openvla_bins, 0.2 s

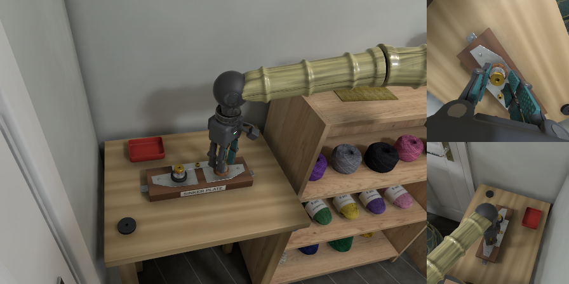R 24 51 866, -8 75 66, -63 48 -61, 36. Base. Camera 1512, 7 -75 -66

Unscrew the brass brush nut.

128 130 129 127 141 139 83 128 128 128
